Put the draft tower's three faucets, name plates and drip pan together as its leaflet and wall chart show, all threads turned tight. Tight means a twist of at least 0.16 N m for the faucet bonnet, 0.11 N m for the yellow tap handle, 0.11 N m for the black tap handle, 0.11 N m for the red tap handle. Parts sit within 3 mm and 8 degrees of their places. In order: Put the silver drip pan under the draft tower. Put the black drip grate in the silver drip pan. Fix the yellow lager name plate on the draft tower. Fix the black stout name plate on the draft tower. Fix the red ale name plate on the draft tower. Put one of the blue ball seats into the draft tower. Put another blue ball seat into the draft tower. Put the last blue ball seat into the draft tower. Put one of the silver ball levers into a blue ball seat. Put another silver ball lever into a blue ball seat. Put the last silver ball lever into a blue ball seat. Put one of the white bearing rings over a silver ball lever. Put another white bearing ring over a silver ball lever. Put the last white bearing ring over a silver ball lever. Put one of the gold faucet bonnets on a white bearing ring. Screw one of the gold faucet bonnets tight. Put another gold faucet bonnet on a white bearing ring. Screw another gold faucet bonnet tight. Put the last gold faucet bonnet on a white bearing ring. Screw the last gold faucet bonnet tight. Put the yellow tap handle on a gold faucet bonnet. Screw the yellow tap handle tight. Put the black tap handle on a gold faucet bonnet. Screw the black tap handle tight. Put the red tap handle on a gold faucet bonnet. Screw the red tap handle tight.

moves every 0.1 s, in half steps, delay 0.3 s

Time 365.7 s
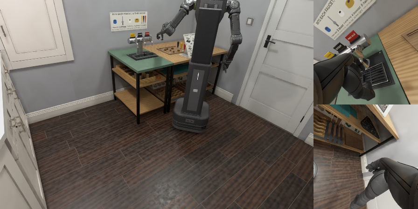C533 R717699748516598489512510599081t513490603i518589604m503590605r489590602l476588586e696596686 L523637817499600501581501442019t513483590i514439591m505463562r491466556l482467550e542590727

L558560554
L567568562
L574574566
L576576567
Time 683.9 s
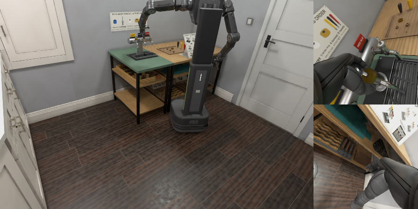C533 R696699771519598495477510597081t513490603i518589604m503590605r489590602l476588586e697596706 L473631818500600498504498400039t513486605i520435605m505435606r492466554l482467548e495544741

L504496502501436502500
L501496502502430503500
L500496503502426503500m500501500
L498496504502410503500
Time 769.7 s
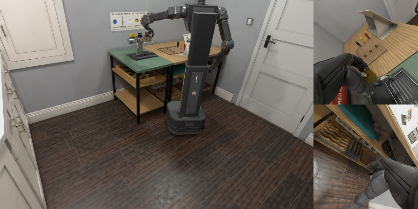C533 R682715761519598495476510597081t513490603i518589604m503590605r489590602l476588586e684611695 L494632834500600501421501439028t512481604i520440605m504441605r491465547l482465543e489571751

Lt500501500i500499500m500499500r500501500
L502498496t500501500r500501500
Lt500501500i500498500m500499500
Lt501501500i500498500m500498500
Lt501504500i500496500m500496500r500500501
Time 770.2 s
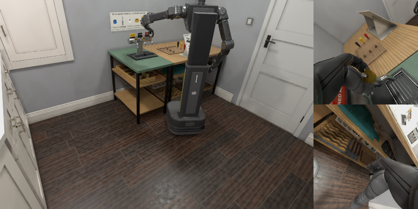C533 R682715761519598495476510597081t513490603i518589604m503590605r489590602l476588586e684611695 L495632834500600501420500439031t511483604i520439606m504439606r491465547l482465543e489571752

Lm501496500r500501503l501502502
Lt500502500i500499500m501498500l500502505
Lr500501505l500501503
L502498499500498500500m501501499r500500504l500500502
L502498499500462500500t500499500r500500503l500500501e485486474
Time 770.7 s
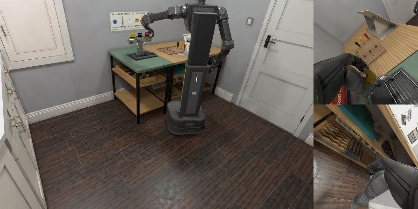C533 R682715761519598495476510597081t513490603i518589604m503590605r489590602l476588586e684611695 L494632834500600500421500439039t512486604i520435606m504435606r491466548l482466543e489571752

L500500497498418501500r500500503l500500501
L502498496498388501500r500500502l500500501
L504496495503382500500l501500501
L506494498504384499500l501500501
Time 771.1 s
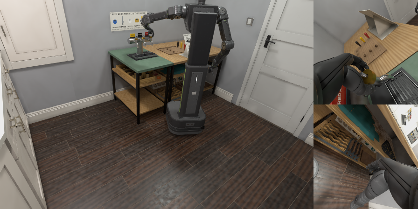C533 R682715761519598495476510597081t513490603i518589604m503590605r489590602l476588586e684611695 L494632834500600500424500435039t512487604i520435606m505435605r492466553l482467547e489570751

L507494500504386499500l500500501
L507496502504386499500i499502499l500500502
L504496502506378501500
L502494503504372502500i500501500
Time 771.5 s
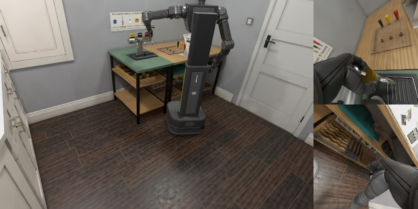C533 R682715761519598495476510597081t513490603i518589604m503590605r489590602l476588586e684611695 L494632833499600498480498402039t512486604i520434606m506435605r492466555l482467548e485565741

L501494502504398502500
L500494500504440502500
hold
hold
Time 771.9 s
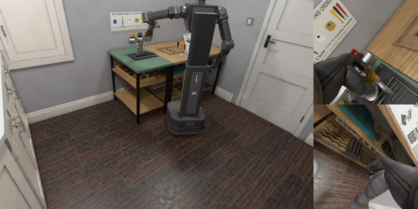C533 R682715761519598495476510597081t513490603i518589604m503590605r489590602l476588586e684611696 L495632833501600499547498412038t512486604i520436605m506435605r492466555l482467550e485567743

L500500497498498501500
hold
hold
hold
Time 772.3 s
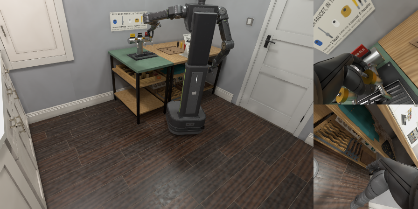C533 R682715761519598495476510597081t513490603i518589604m503590605r489590602l476588586e684611696 L494631834500600501568500427038t512486604i520436605m506435605r492466555l482467550e487569746

Lt500496500i500505500m500504500
Lt500495500
Li500505500m500504500
Lt500501500i500501500m500504500
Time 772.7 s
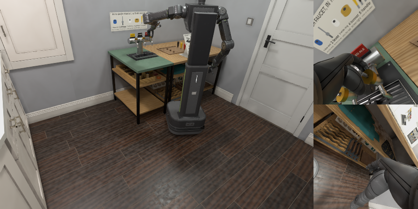C533 R682715761519598495476510597081t513490603i518589604m503590605r489590602l476588586e684611696 L494632834500600500568500427038t512486604i520436605m506435605r492466555l482467550e487570746

Lm500504500
Lt501492499i499505499m500502499l500500499
Lt502482496i499510498m499506498r500500498l501500498
Lm499506498
Lt502481495i499511497m500508497r500500497l501500498
Ll501500498
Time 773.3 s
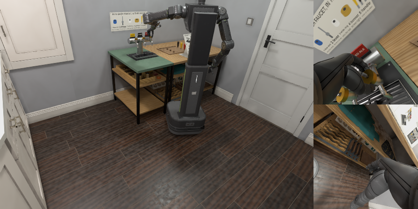C533 R682715761519598495476510597081t513490603i518589604m503590605r489590602l476588586e684611696 L494632834500600500568500427032t512484605i520440606m506440605r492466555l482467550e487570746

L503498500500518500500r500500498
L504498499500560500500r500500498l500500498
L504498499500600500500
L505498496500620500500r500500498l500500498
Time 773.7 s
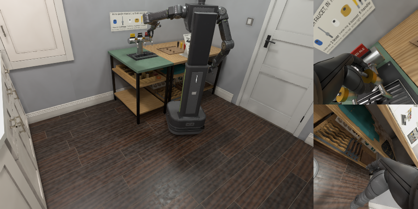C533 R682715761519598495476510597081t513490603i518589604m503590605r490590602l476588586e684611696 L494632834500600500568500427029t512482604i521440605m505441604r492466552l483467547e487570746

L503498498502622499500t503480495i498512497m500509497r500500498
L503498498502618499500t504478494i498514497m499511497r500499498l500499498
L502498499502614499500t504476493i498516496m499513496
L502498499502618499500r500499499
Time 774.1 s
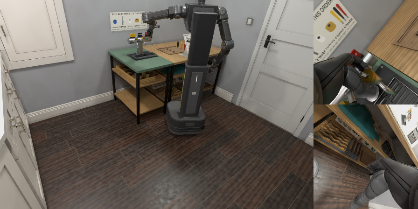C533 R682715761519598495476510597081t513490603i518589604m503590605r489590602l476588586e684611696 L494632833500600498520498402029t511481604i521439605m505440604r492467550l482467545e485565741

L503498498503628498500r500499499l500499499
L506496498504616495500i498517495
L506496498504578495500
hold
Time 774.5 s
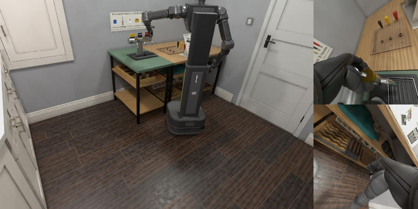C533 R682715761519598495476510597081t513490603i518589604m503590605r489590602l476588586e684611695 L494632834498600498454498411028t512480604i521439605m504441604r492466548l482466543e486568746

Lt503476492m501511496r499499499
L504496495t503478493i498514496m501509497
Lt503475492i497516496m500511496
Lt503480494i498512497m500509497
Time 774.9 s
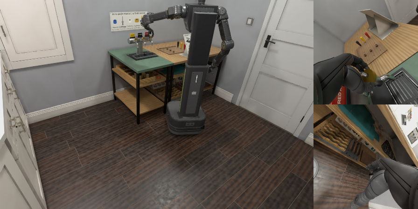C533 R682715761519598495476510597081t513490603i518589604m503590605r489590602l476588586e684611695 L494632834501600500421501438028t512481604i521440605m504441604r492465548l482465543e489571752

Lt501492498i500505499m500504499
Lt501500500i501500500m501500500
Lt500501500i501499500m500499500
Lt500501500i500498500m500498500
Lt501502500i500498500m500498500
Lt501503500i500496500m500497500
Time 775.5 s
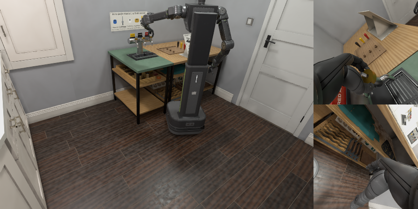C533 R682715761519598495476510597081t513490603i518589604m503590605r489590602l476588586e684611695 L495632834501600500420501439032t511484604i521439605m505439605r491464547l482465543e490571752

Li500498500
L502498499501494502500
L502500499500458503500r500500501l501502502
L500500497500414503500i499500500r500502505l500501504
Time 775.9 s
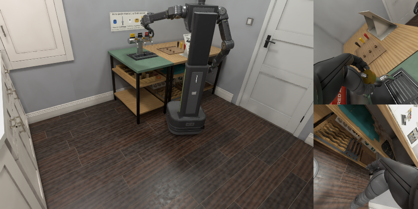C533 R682715761519598495476510597081t513490603i518589604m503590605r489590602l476588586e684611695 L495632834501600500421501439037t512486604i521436605m505437605r491464547l482465543e490571752

L502498496500386500500t501500500r500501504
L504496495502382499500l500500502
L506494498503384498500r500500502l500500501
L507496500504388499500l500500501
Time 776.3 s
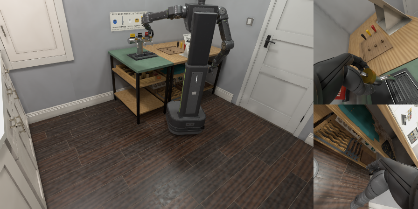C533 R682715761519598495476510597081t513490603i518589604m503590605r489590602l476588586e684611695 L494632834498600498449498414039t512487604i520435605m505436605r491466551l482467546e486568745

L506496501504386499500m501500500
L502496503506378501500r500500502l501500501
L500494503504372502500l501500501
L501494502504400502500l501500501
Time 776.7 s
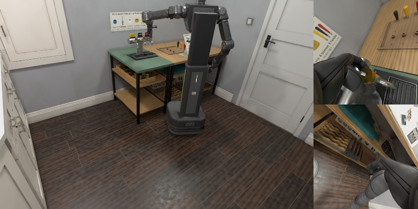C533 R682715761519598495476510597081t513490603i518589604m503590605r489590602l476588586e684611695 L495632833500600498505498400039t513487604i520435605m505435605r491466552l481467547e484565740

Lr500500501l500500501
L502498499l500500501
Ll500500501
Lr500500501
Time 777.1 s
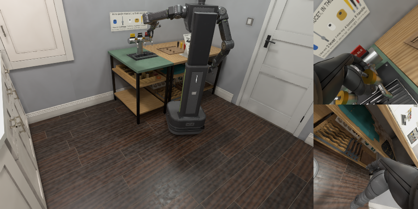C533 R682715761519598495476510597081t513490603i518589604m503590605r490590602l476588586e684611696 L495632834501600500564500423039t513487604i520435605m506435605r491466554l482467548e487569744

hold
hold
Lt500498500i500503500m500502500
Lt500495500i500505500m500505500
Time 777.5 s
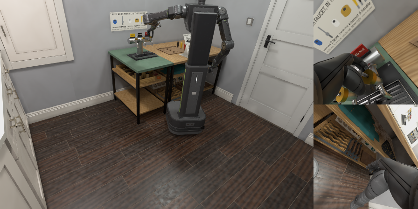C533 R682715761519598495476510597081t513490603i518589604m503590605r489590602l476588586e684611696 L494632834500600500568500427039t513487604i520435605m506435605r491466555l482467549e487571746

Li500505500
Lt500496500i500505500m500505500
Lt500501500i500501500m500503500
Lt500491499i499505499m499504499r500500499
Lt501480495i499510497m499508497r500500497l501500498
Lt502472491i498514496m499512495
hold
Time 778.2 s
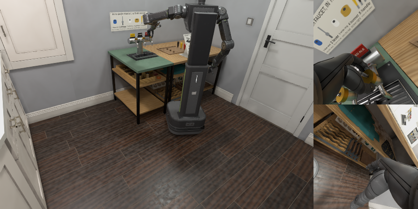C533 R682715761519598495476510597081t513490603i518589604m503590605r489590602l476588586e684611696 L494632834500600500568500427031t513484605i520440606m506440606r491466555l482467549e487571746

Li498515496m500513495r500500498l500500498
L502498499500504500500r500500498
L502498499500540500500r500500498l500500498e490482483
L502498499500586500500
L502498496500614500500r500500498l501499498
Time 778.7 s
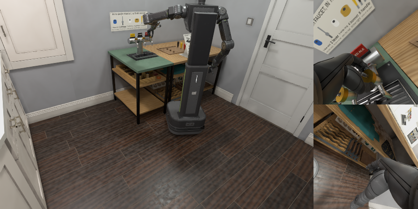C533 R682715761519598495476510597081t513490603i518589604m503590605r489590602l476588586e684611695 L495632834500600500568500426028t513481604i520440605m505441605r491466552l482467547e487571746

L502498496500622500500
L502498496502620499500
L500498497503616500500r500499498l500499499
L500498497503616500500
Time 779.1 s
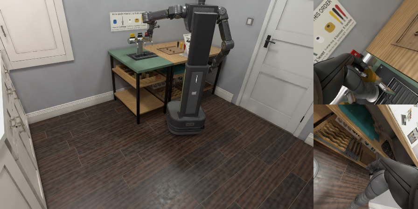C533 R682715761519598495476510597081t513490603i518589604m503590605r489590602l476588586e684611696 L495632834500600498527498404028t512481604i520440605m505440605r492466550l482466545e485567742

L502498499503624498500
L503498498503626498500
L503496498504594495500
L503496498502552496500
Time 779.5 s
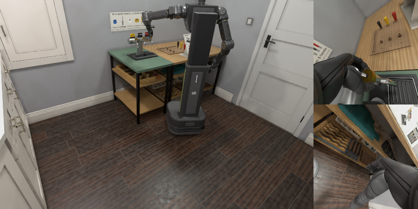C533 R682715761519598495476510597081t513490603i518589604m503590605r489590602l476588586e684611695 L494632834498600498460498408028t513481604i520440605m505440605r492465548l482465543e485566742

hold
L505496496500506500500
hold
hold
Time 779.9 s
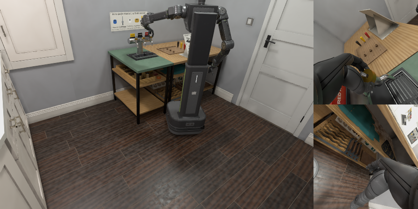C533 R682715761519598495476510597081t513490603i518589604m503590605r489590602l476588586e684611695 L494632834500600500421500438028t513481604i520440605m505440605r492465548l482465543e489571751

hold
Lt501487497i499508498m500507498
Lt500499500i500499500m500501500
Lt500501500m500499500
L502498496t500501500i500498500m500498500
Lt500501500i500498500m500498500
Lt501502500i500497500m500498500
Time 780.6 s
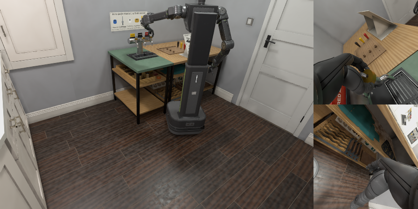C533 R682715761519598495476510597081t513490603i518589604m503590605r489590602l476588586e684611695 L495632834500600500420500440031t512483604i520439605m505440605r492465548l482465543e490571752

Lt501503500m500497500
hold
L502498499500474500500m500499500r500500502l500501501e488486481
L500498500500430503500r500502503l500500503
L500498497500394503500r500501505l500501504
L502498496501382502500r500500503l500501502
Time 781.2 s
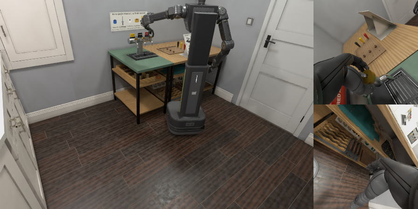C533 R682715761519598495476510597081t513490603i518589604m503590605r489590602l476588586e684611695 L495632834500600500420500439038t512486604i520435605m505435605r492465548l482465543e490571752

L506496495503384498500m501500500r500501502l500500501
L507496500503386498500r500500502l500500501
L507496500504388499500
L504496502506380501500i500501500l500500501
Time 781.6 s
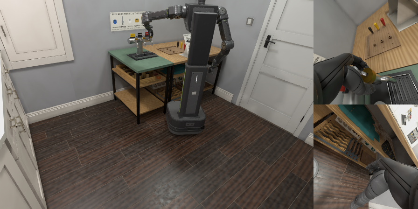C533 R682715761519598495476510597081t513490603i518589604m503590605r489590602l476588586e684611696 L494632833498600498459497409039t512486604i520435605m505435605r492466552l482466547e485566744

L501494502504370502500r500500501l500500501
L500494503504386502500
L498494501504426502500
Ll501501501
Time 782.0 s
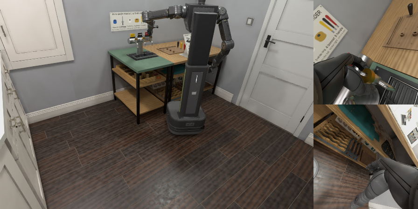C533 R682715761519598495476510597081t513490603i518589604m503590605r489590602l476588586e684611696 L495632833500600498524498403039t512487604i520435605m506435605r492466554l482466548e485565741

L502498499r500500501
hold
Ll500500501
hold
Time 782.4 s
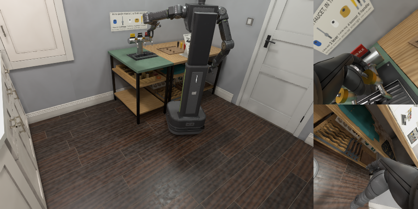C533 R682715761519598495476510597081t513490603i518589604m503590605r489590602l476588586e684611696 L494632834500600501568500427039t512487604i520435606m506435605r492467555l482467549e487569746

hold
Lt500495500i500505500m500505500
hold
Li500506500m500505500
Lt500501500i500501500m500505500
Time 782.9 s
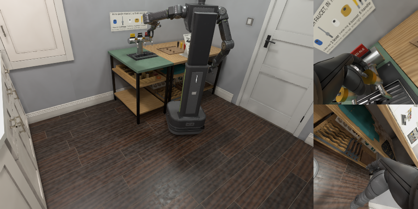C533 R682715761519598495476510597081t513490603i518589604m503590605r490590602l476588586e684611696 L494632834500600500568500427038t512486604i520436606m506435605r492467556l482467550e487570746

Lt500495499i499503499m500503499
Lt501484497i499508498m499507498r500500498l500500498
Lt502476493i498512497m499510496
Lt502481495i499510498m499508497r500500497l501500498
Li499511498m500509497l501500498
Lr500500498
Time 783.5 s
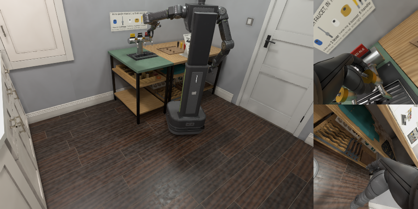C533 R682715761519598495476510597081t513490603i518589604m503590605r489590602l476588586e684611696 L494632834500600500568500427030t512483604i520440605m505441605r492467555l482467549e487570746

L502498499500524500500r500500498l500500498
L502498499500570500500
L503500498498606501500t502481495r500500498l500500498
L502500496500622500500t502480495i498511497m500510497r500500498
L502498496500622500500t502478494i498513497m500511496r500500498l500500498
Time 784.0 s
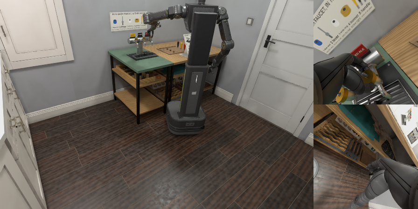C533 R682715761519598495476510597081t513490603i518589604m503590605r489590602l476588586e684611696 L494632834500600500563500422029t513482604i521441606m505441605r492467551l482467546e486568744

L500498497502618499500t502476493i498515496m500513495r500499498l500499498
L500498497502614499500t502475492i498516496m500514495
L500498497503618498500
L503498498503628498500r499499499l500499499
